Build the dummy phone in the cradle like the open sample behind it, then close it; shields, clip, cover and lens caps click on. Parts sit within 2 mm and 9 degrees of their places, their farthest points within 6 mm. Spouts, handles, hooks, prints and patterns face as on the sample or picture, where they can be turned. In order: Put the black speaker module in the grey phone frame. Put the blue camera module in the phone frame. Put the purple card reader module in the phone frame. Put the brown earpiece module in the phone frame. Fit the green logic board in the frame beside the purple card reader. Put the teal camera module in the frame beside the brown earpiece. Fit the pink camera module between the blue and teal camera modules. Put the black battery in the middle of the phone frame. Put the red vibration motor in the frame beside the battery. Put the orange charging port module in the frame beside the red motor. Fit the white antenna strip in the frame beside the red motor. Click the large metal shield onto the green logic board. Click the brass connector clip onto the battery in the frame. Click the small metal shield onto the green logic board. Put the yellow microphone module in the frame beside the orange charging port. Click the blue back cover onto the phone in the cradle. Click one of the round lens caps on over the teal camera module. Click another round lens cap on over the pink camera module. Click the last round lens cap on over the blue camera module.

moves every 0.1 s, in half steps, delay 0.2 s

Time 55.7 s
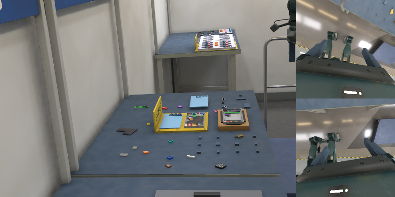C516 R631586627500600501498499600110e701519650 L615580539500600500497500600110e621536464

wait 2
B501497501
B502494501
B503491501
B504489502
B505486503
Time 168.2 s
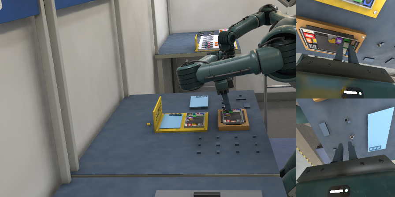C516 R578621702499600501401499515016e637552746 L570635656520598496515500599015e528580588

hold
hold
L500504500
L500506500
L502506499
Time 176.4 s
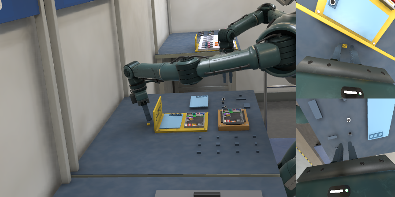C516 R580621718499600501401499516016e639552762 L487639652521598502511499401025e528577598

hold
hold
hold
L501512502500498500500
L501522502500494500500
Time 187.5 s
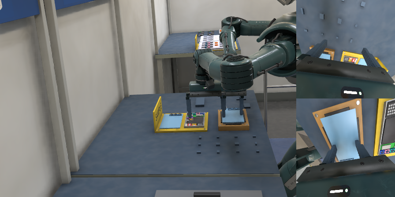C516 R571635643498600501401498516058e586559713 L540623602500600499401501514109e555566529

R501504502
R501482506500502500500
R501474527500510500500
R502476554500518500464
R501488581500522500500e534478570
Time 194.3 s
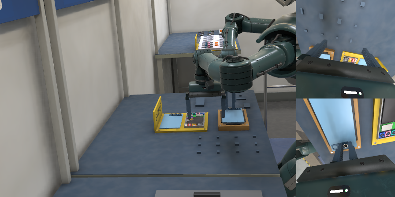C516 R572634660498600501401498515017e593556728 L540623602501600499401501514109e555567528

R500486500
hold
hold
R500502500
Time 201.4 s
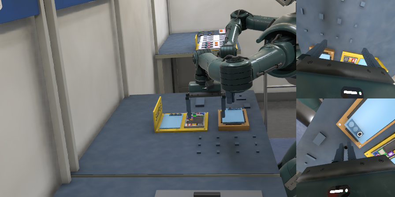C516 R575632671504600497436500423012e602554740 L540623602501600499401501514109e555567528

R510498451476498470500e484534484 Le500496500
R507512459480498477500
R504516477488498486500
R503516494
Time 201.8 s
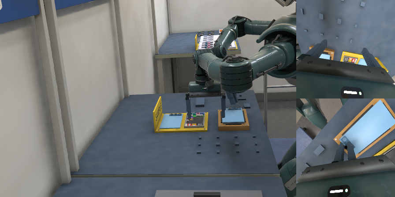C516 R577630659529593477438500422012e598564736 L540623602501600499401501514109e554566528

hold
hold
R498500501
hold
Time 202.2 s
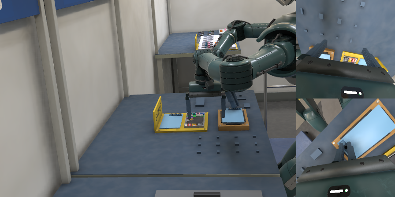C516 R578632658532592476438500421012e597566735 L540623602501600499401501514109e555566528

hold
R500504500
R500506500
R500506500
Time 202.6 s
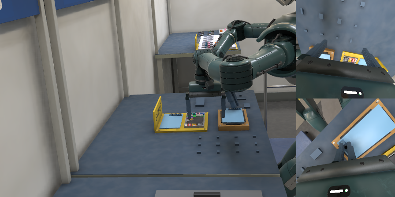C516 R578633658531592476438500421012e597566735 L540623602501600499401501514109e555566528

R498502501500502500510
R498502501500502500505
hold
R500500500
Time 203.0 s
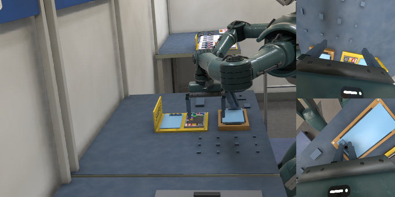C516 R577634658531592476437501422017e597567735 L540623602501600499401501514109e555566528

hold
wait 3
R500488500
R500480500502500504483
R498486501509500513500
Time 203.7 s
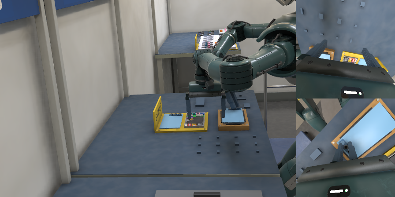C516 R577633658531592476437501422017e597567736 L540623602501600499401501514109e555566528

R499500503519500522500
R497506504524500528500
R495506503524500532500e486450474
R496504502524500530500
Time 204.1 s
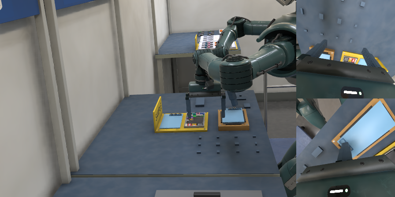C516 R577631659520597485437500422000e597562735 L540623602501600499401501514109e555566528

R497504504520500523500
R497508504512500514500
R498514501
R500524500
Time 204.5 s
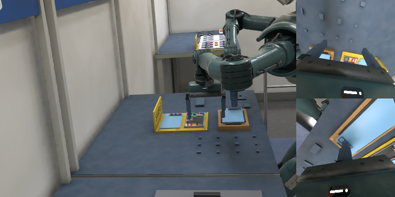C516 R576632659499600500437500422000e594553729 L540623602501600499401501514109e554566529

R500530500
R500530500
hold
hold
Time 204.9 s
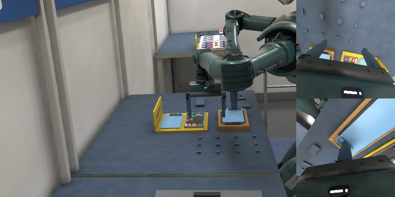C516 R576634659498600501437500422000e593553728 L540623602500600499401500514109e554565529

hold
R500504500
R500482504499502498500
R498474526501514502500
R499478553505530504522
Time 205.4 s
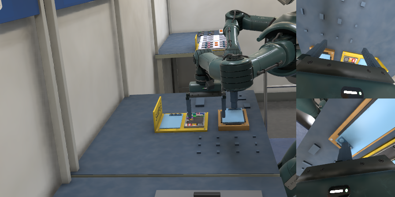C516 R576634660498600501437500422000e593553728 L540623602501600499401501514109e554566528

R498492579506542506500e541478550
R494498592507550505500e549480555
R495500599507552505500e552486554
R496502600509552504500
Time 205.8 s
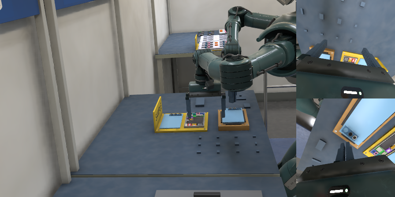C516 R575630673495600505420499440013e602548738 L540623602501600499401501514109e555566528

R496502600511552503500
R496502600511552503500
R498506599510552501500
R497514595510550501500e538502527
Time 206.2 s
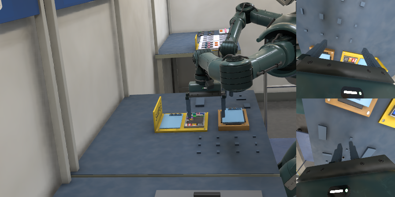C516 R574630692495599512404499471022e610547747 L540623602501600499401501514109e555566528

R498524572509542500500
R499528544508532498500
R500524521506518499500
R500516504503506501500
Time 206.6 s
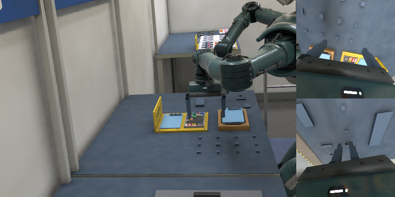C516 R574633712500598519400498508022e619548753 L540623602501600499401501514109e555566528

R500508500
hold
hold
hold
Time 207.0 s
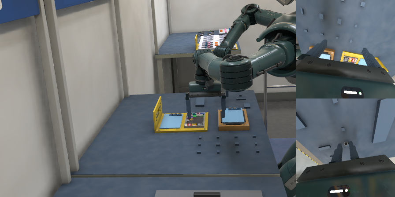C516 R574637715502598522401498516022e618550753 L540623602501600499401501514109e555566528

hold
R499508498497498499500
R499516498496496500500
R500520500
R500518500498498501500
R500512500498498501500
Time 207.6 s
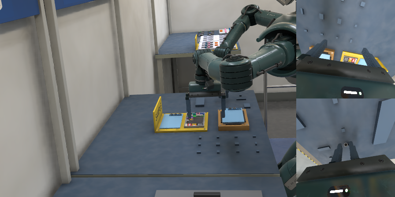C516 R574638714502598520401499515022e618551753 L540623602501600499401501514109e555566528

R501508502
hold
hold
R499500498500500500488
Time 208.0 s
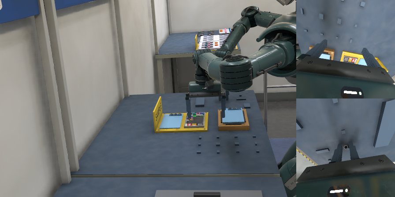C516 R574641715501598519401498513022e618553754 L540623602501600499401501514109e555566528

hold
hold
hold
R500500500500500500497
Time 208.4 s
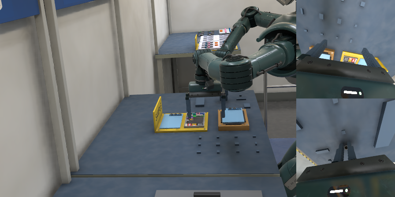C516 R574641714501598519401498514012e618553754 L540623602501600499401501514109e555566528

R500500500500500500497
R500500500500500500497
R500500500500500500497
R500500500500500500497
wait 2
R500486500
R502472495497498499500
R502470471485492501500
R504476441472486504500e516498509
R507480417462480502500e511506508
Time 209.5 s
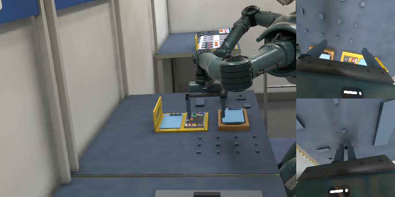C516 R574638714501598518401499513012e619552754 L540623602501600499401501514109e555566528

R510480401454476500500e509516509
R511480396452474499500
R511480396452474496500
R512480397451476495500
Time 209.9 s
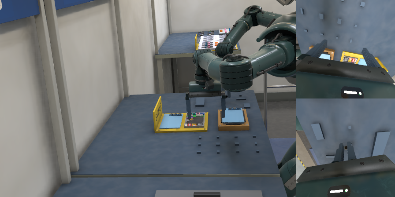C516 R576633694500599487400499496012e622555756 L540623602501600499401501514109e555566528

R514480397452476492500
R517484397453476489500e474552487
R515488403455476488500e472558481
R511502425460480490500e478564480
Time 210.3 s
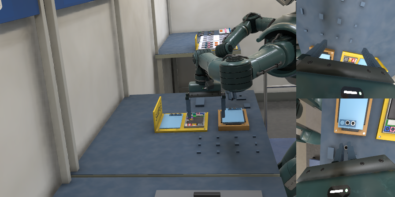C516 R578630674509590458402500479012e619562755 L540623602501600499401501514109e555566528

R510516451469484490500e487558484
R506518478483492493500
R503514494
R500508500500500500500
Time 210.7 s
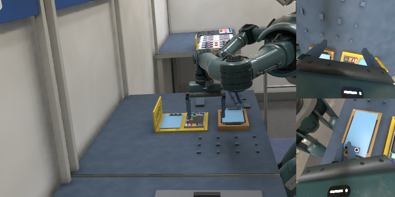C516 R581630658525573436407500464012e614575751 L540623602501600499401501514109e555566528

hold
hold
hold
R499504503
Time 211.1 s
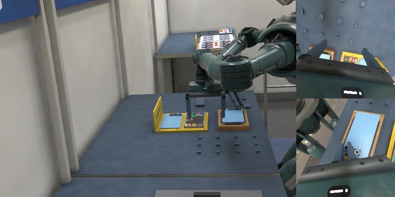C516 R582632657526571435407500463012e614577750 L540623602501600499401501514109e555566528

R499508503
hold
R500504500501500502505
hold
hold
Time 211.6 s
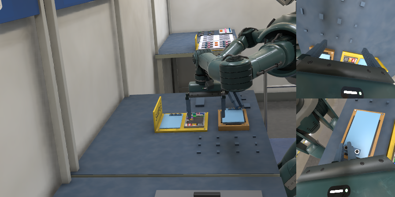C516 R582633657526571435407500463012e614578750 L540623602501600499401501514109e555566528

hold
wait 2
R500488500
R500478500503500501483
R500486500515500506500
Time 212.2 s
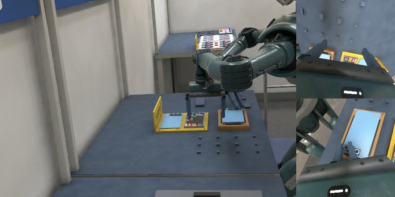C516 R582633657525572435407499463017e614578750 L540623602501600499401501514109e555566528

R500500500528500510500
R498506501537502514500
R499506503541500516500e459430468
R498506505541500516500
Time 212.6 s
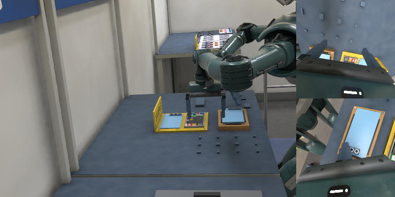C516 R581631657519584449407500464000e609568748 L540623602501600499401501514109e554566529

R498506505543500515500
R498504505543500515500
R498502505543500515500
R498502505538500516500
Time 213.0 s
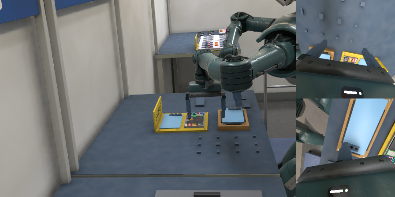C516 R581632658509596475407499464000e602557741 L540623602501600499401501514109e554566529

R499502503530500513500
R500506500517500507500e482478462
R500512500
R498524501
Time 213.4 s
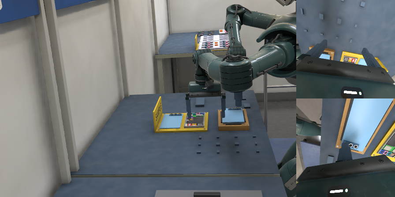C516 R580632659498600500407499464000e594547727 L540623602501600499401501514109e554566529

R500530500
R500528500
R500528500
hold
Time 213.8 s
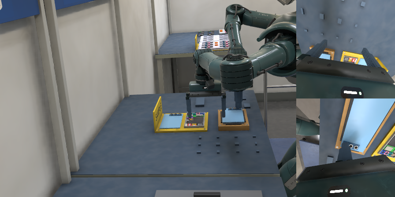C516 R580634659497600501407498464000e593547725 L540623602500600499401501514109e554566529

hold
R500504500
R502480504499500498540
R508468523499500498540
R514468547500500500540
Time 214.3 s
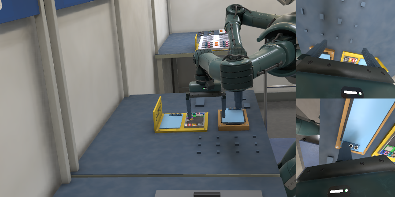C516 R580634659498600501407499464000e593546726 L540623602501600499401501514109e555566528

R518476561500500500540e546476555
R519480567500500500540e554478557
R520482569500500500540e560482559
R521484571500500500540
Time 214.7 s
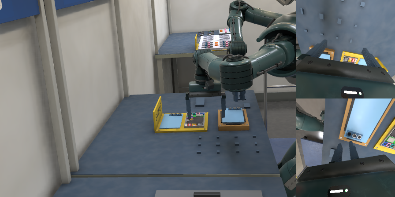C516 R583628668498600501407499464026e600542734 L540623602501600499401501514109e555566528

R521486571500500500540
R519486567500500500540
R518486558502500499540
R515488549502500499539
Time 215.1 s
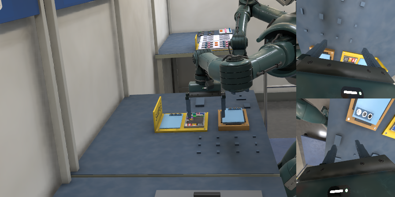C516 R587624683498600501407499464062e614540747 L540623602501600499401501514109e555566528

R508494532
R503498519
R502498508
hold
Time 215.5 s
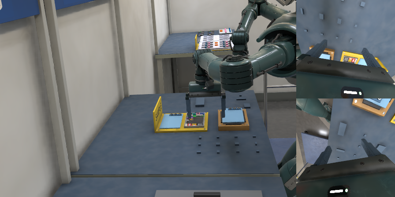C516 R590622694498600501407499464098e626540754 L540623602501600499401501514109e555566528

R500500500
hold
hold
hold
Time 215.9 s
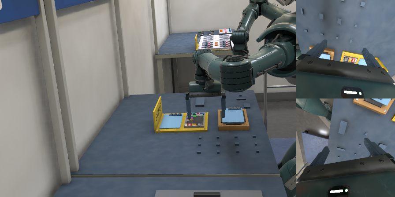C516 R591621695499600502407499464110e627540755 L540623602501600499401501514109e555566528

hold
hold
hold
hold
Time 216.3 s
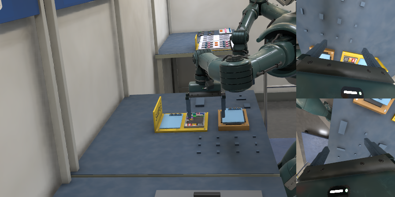C516 R591622695499600502407499464110e627540755 L540623602501600499401501514109e555566528

hold
hold
hold
hold
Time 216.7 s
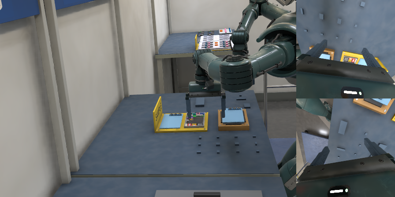C516 R591622695499600502407499464110e627540755 L540623602501600499401501514109e555566528

done
